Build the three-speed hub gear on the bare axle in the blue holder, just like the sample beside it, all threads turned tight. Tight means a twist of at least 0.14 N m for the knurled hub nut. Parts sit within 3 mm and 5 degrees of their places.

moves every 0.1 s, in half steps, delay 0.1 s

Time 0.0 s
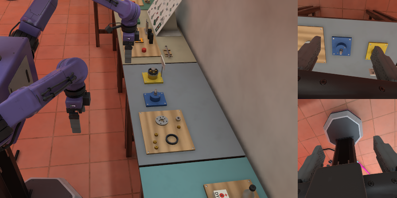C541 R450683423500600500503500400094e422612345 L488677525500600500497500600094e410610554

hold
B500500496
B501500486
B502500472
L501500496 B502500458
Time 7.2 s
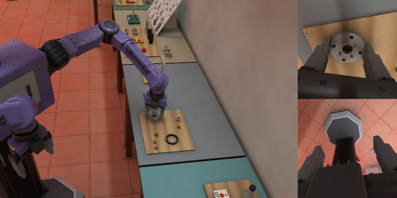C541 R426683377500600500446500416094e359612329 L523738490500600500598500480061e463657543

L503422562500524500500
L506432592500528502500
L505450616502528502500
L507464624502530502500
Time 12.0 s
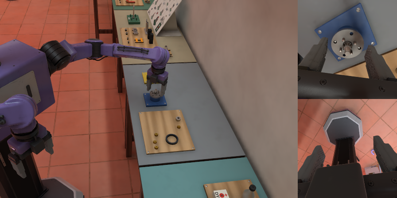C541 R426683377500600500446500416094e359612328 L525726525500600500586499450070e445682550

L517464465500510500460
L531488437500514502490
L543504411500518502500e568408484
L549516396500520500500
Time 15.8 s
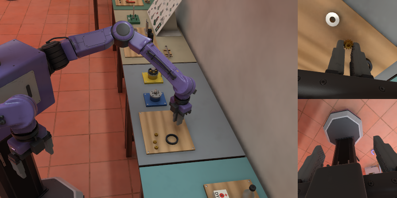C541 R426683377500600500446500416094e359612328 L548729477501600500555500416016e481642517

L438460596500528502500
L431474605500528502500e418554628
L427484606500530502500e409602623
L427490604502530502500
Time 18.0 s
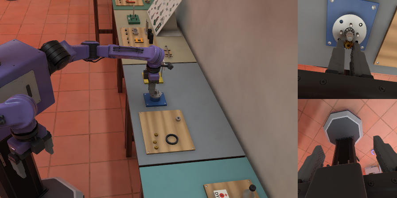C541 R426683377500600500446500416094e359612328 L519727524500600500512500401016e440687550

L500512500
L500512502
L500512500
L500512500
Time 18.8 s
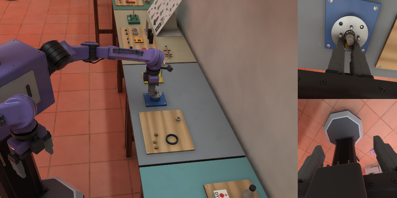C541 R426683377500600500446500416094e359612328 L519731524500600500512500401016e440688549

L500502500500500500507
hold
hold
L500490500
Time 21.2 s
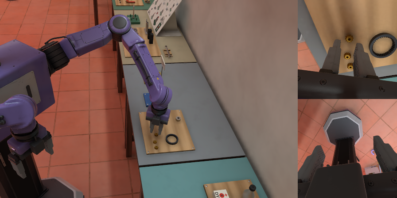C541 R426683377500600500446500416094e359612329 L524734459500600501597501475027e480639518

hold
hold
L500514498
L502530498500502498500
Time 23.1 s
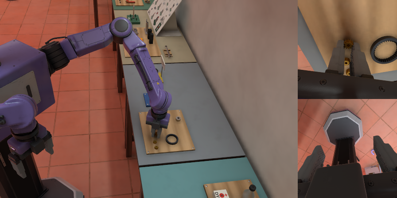C541 R426683377500600500446500416094e359612329 L524738459501600500597499474016e480640516

L503432574500478502500
L506446606500474502500
L505464629500474500500
L504478637502472500500e427598604
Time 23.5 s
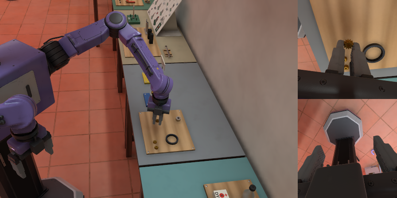C541 R426683377500600500446500416094e359612328 L525724473500600499599500488016e470643534

L502486635502474502500e426644588
L504488633502474502500e428650561
L504488637502472502500
L505492639504472501500
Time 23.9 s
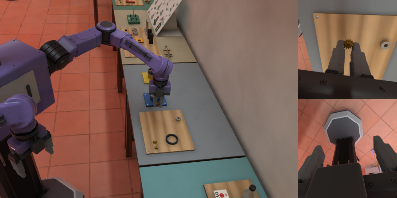C541 R426683377500600500446500416094e359612328 L526721493501600498600499502016e459662546

L502506619504476501500
L500522593504480501500
L499534559
L499538533
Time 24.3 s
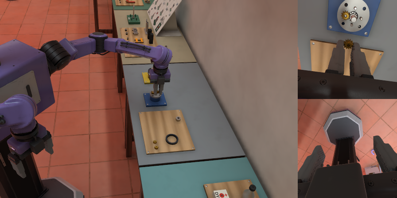C541 R425683377500600500446500416094e359612328 L526723516500600499598500518016e449677550

L500528512502498500500
hold
hold
hold
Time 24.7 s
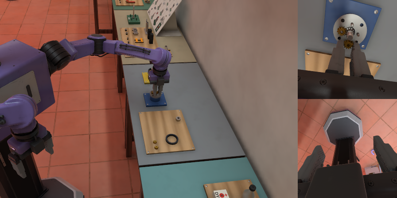C541 R426683377500600500446500416094e359612329 L526727519500600500598500520016e448678550

hold
L500502500
hold
L498506500
L498510500e498510498
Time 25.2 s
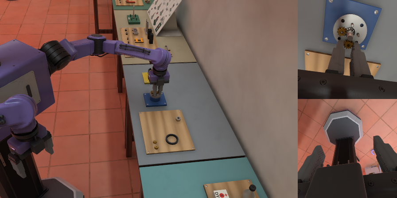C541 R426683377500600500446500416094e359612329 L526727519500600500598500520016e448678550

L498512500e496510499
L500512500e500506498
L500514500e500506498
L500512500
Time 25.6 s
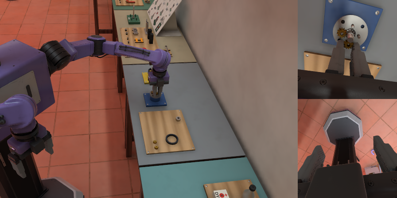C541 R426683377500600500446500416094e359612329 L526729519500600500598500520016e448679549

L500508500
hold
hold
hold
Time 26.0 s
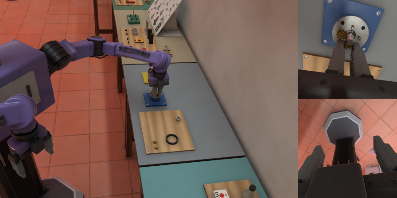C541 R425683377500600500446500416094e359612329 L526731519500600500598500520016e448680549

L500502500500500500510
L500502500500500500507
hold
hold
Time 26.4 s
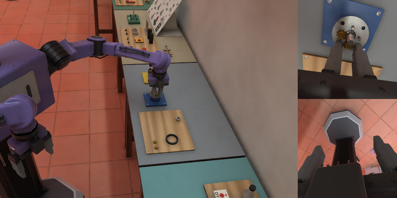C541 R426683377500600500446500416094e359612329 L526731519500600500598500520023e448680549

L500496500
L500480500
L500462498
L499446496500496500500
L498444488500492500504
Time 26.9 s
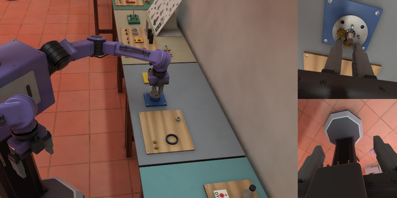C541 R426683377500600500446500416094e359612329 L526727519501600500598499520023e448678550

L499458464500486500500
L500478433500478500500
L499498401500470502500
L500508381498464502500
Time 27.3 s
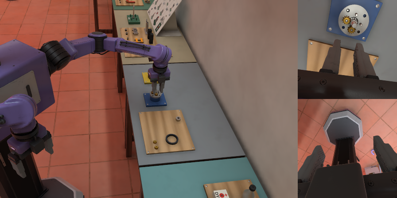C541 R425683377500600500446500416094e359612329 L526720511501600501596499530027e453671549

L499514373498462500500
L499516371498460500500
L499516371498460498500
L499516371498460498500
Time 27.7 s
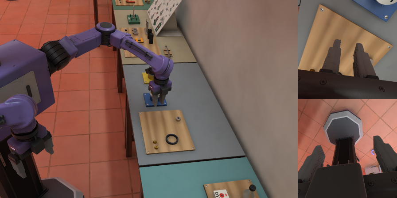C541 R426683377500600500446500416094e359612329 L526723489500600501586500551027e465652541

L499518371498460498500
L498518369498460500500
L500518368498460500500
L499518371498460498500
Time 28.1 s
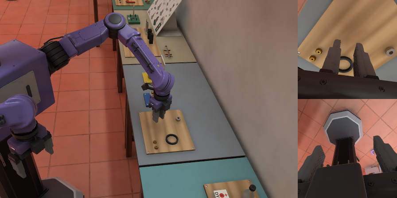C541 R426683377500600500446500416094e359612329 L526726466500600501571499571027e477638522

L500522379498462498500
L498528393498466498500
L499530423498476498500
L499530454498484498500
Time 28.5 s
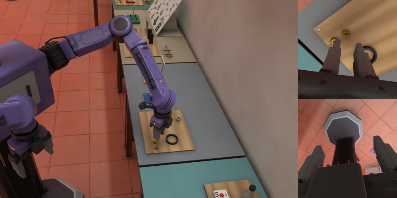C541 R426683377500600500446500416094e359612329 L526730447500600501555499584027e482635507

L501520480
hold
hold
hold
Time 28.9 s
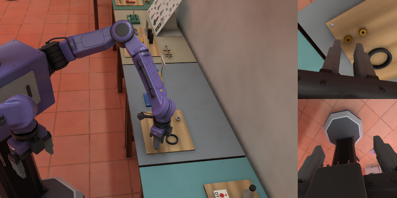C541 R426683377500600500446500416094e359612329 L526734441500600500549500587027e484636500

hold
L502516500
L502530500e507520495
L502540500
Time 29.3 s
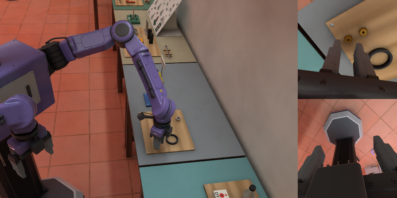C541 R425683377500600500446500416094e359612329 L526736441500600500549500587027e485637500

L502536500
L502524500
L500510500
hold
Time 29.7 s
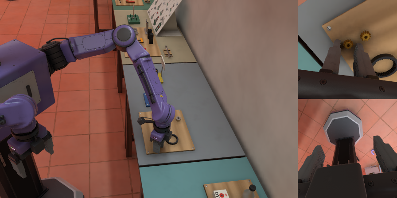C541 R426683377500600500446500416094e359612329 L526741441500600500549500587027e486640498

L500498500500500500482
hold
hold
hold
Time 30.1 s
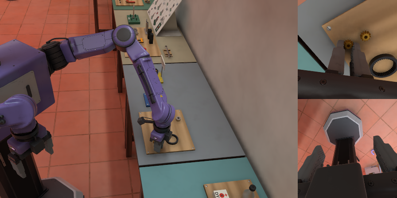C541 R426683377500600500446500416094e359612329 L526741441500600500549500587016e486640498

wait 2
L500482500
L500462502500498500500
L500442514500492500500
L501432530500486500500
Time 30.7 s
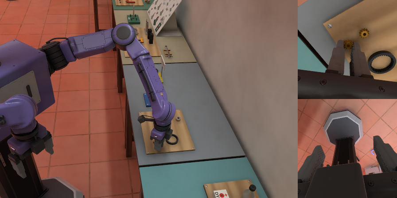C541 R426683377500600500446500416094e359612329 L527735442500600500548500588016e485637500

L503436562500480500500e476476566
L507448590500476502500e470488585
L511466614500474502500e466502596
L511478626500472502500e460508597
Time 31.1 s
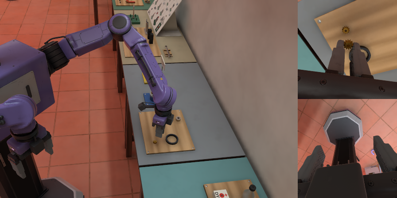C541 R426683377500600500446500416094e359612328 L528725455501600499535500594016e479634514

L510488632502472502500e456520598
L509490630502472502500e453532594
L510490632502472500500
L509492630502472500500
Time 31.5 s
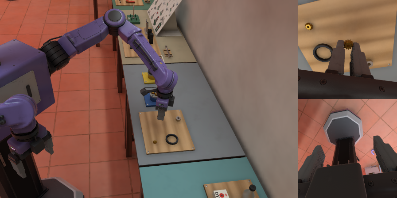C541 R426683377500600500446500416094e359612328 L529723476500600499521501598016e473637527

L509492626502474500500e444588583
L507494616502476502500e444646571
L509494614502476502500e445670551
L508496620502474502500e450636530
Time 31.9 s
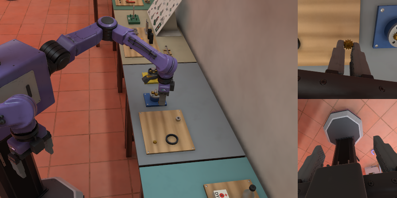C541 R426683377500600500446500416094e359612328 L531721497501600499505501600016e463653543

L507498630504472501500e457572521
L505496627504474501500e463528520
L501506603504478501500
L497520573502482500500
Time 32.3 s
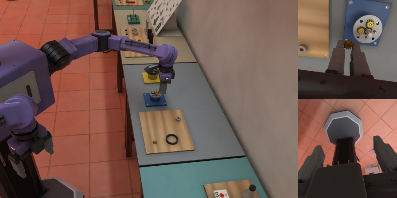C541 R426683377500600500446500416094e359612328 L532720518500600499490501599016e455671548

L494534541502488500500
L492538517
L493528505
L496514501
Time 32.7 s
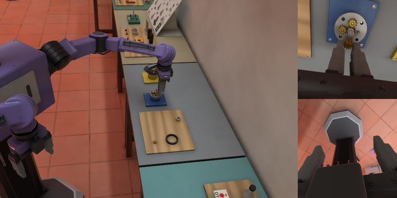C541 R426683377500600500446500416094e359612329 L531726526500600500483500599016e451675549

hold
hold
L500500500
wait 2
L498502500
L498506500
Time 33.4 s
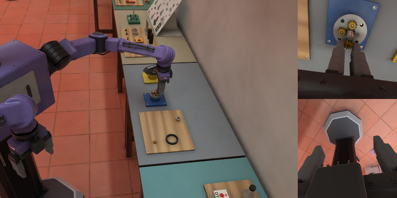C541 R426683377500600500446500416094e359612329 L531727526500600500483500599016e450675549

L498510500
L500512500
L500512500
L500514500
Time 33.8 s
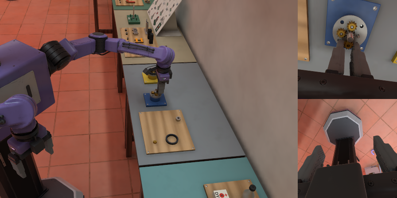C541 R426683377500600500446500416094e359612329 L531729526500600500483500599016e450676549

L500512500
L500510500
hold
hold
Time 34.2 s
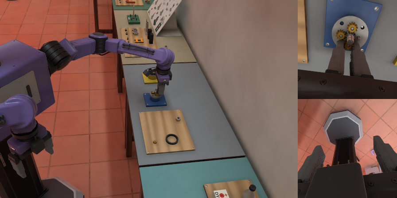C541 R426683377500600500446500416094e359612329 L531731526500600500483500599016e450676549

hold
L500502500500500500510
L500502500500500500507
hold
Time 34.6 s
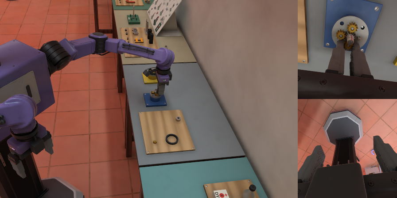C541 R426683377500600500446500416094e359612329 L531731526500600500483500599023e450676549

hold
L500494500
L500478500
L500460498
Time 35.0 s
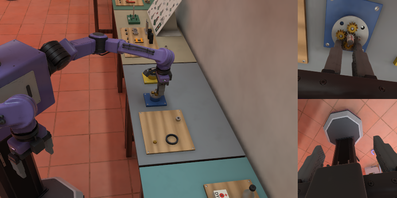C541 R426683377500600500446500416094e359612329 L531730526500600500483500599023e450676549

L499446496500498500500
L498446488500494500504
L495460464500486502500
L492478434500478502500
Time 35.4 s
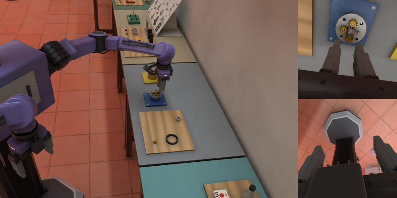C541 R426683377500600500446500416094e359612329 L531721524500600500480500598027e451673550

L492498404500472500500
L489510386500468500500
L487516376498464500500
L487516375498464500500
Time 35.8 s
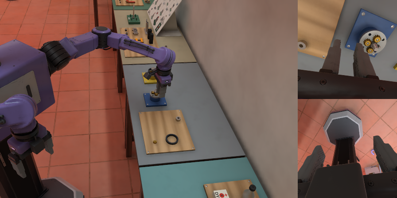C541 R426683377500600500446500416094e359612329 L529721508500600501464499593027e455667548

L487516375498462500500
L487518375498464500500e560412444
L487518375498462498500e562410430
L487516375498464498500e560418418
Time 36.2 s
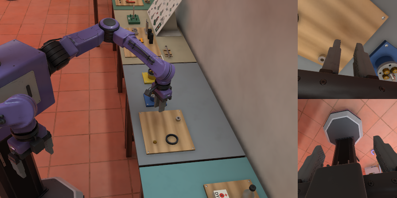C541 R426683377500600500446500416094e359612329 L527725483500600501441499581027e468649538

L487518375498464498500e557432408
L487520376498464500500e554452403
L489524386498466500500
L490528404498470498500
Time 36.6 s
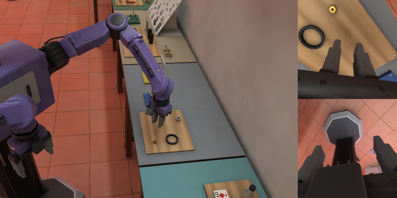C541 R426683377500600500446500416094e359612329 L525728464500600501427499568027e476640525

L494530434498480498500
L496528462498488498500
L500518484
hold
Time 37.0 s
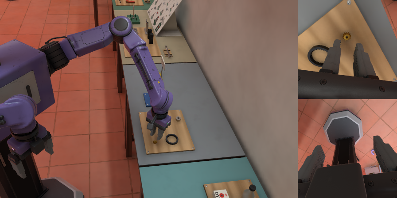C541 R426683377500600500446500416094e359612329 L524734452500600501419500558027e482638512

hold
hold
L500514500
L502528500
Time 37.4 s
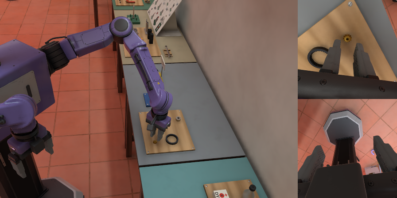C541 R426683377500600500446500416094e359612329 L524734452500600500419500558027e482638512

L502538500
L502534500
L500522500e506516497
L500510500e502510502
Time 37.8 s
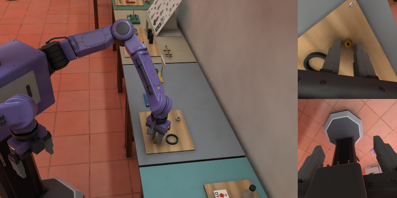C541 R426683377500600500446500416094e359612329 L524740452500600500419500558027e483640510

hold
L500500500500500500482
hold
hold
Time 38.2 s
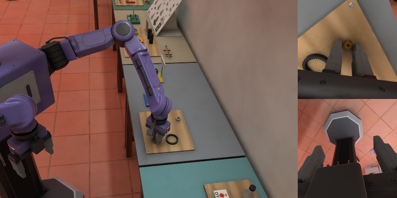C541 R426683377500600500446500416094e359612329 L524741452500600500419500558016e483641510

hold
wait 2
L500478500500498500500
L501456504500496500500
L501436518500490500500
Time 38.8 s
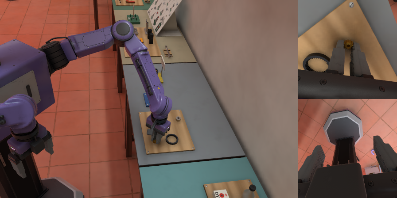C541 R426683377500600500446500416094e359612329 L524737452500600500418500558016e482639511

L498430541500482500500e472478553
L499436575500474500500e461494579
L500450607500468500500e450512599
L501468629500466502500e440534610
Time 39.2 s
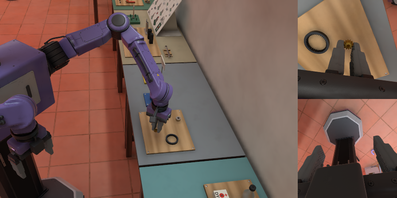C541 R426683377500600500446500416094e359612329 L524726463501600500411501546016e476638524

L500482637500466502500e434566611
L498488638502466502500e425612608
L498492634502468502500e421656593
L498494634502468502500e421656565
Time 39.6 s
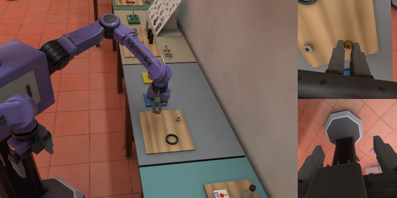C541 R426683377500600500446500416094e359612329 L524723485501600499404501529016e466648540

L499494642504466501500e423624542
L500492646504464501500
L499490644504464501500
L498490638504466501500
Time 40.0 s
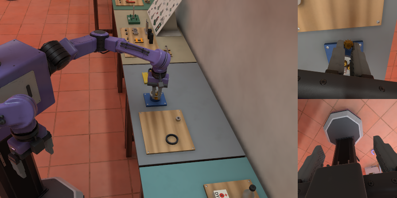C541 R426683377500600500446500416094e359612329 L524721512501600499400501506016e450675550

L499494626502468502500e459532510
L498508597502474502500e472526504
L500524565502480502500
L501536532
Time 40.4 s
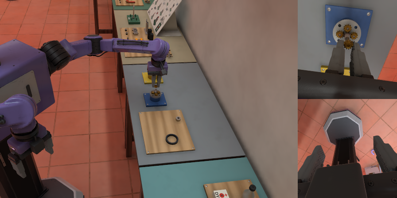C541 R426683377500600500446500416094e359612329 L524722530500600499401500490016e444680551

L501538510502494500500
L500528498
hold
L500502498
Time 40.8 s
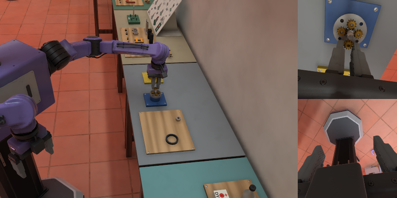C541 R426683377500600500446500416094e359612329 L524727531500600500401500487016e443681551

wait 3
L500500500
hold
L500504500500502500500
L500506500
L500510500
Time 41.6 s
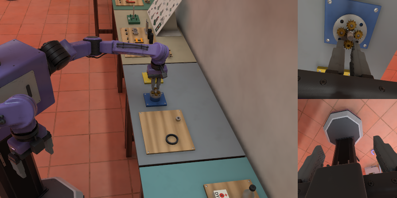C541 R426683377500600500446500416094e359612329 L524728531500600500401500488016e443681551

L500512500
L500512498
L498516500
L500514500e497512496
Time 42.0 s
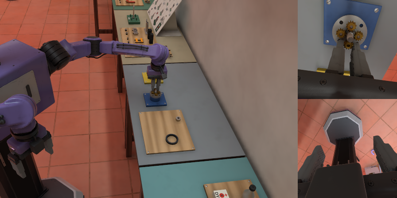C541 R425683377500600500446500416094e359612329 L524729531500600500401500488016e443682551

hold
hold
hold
L500502500
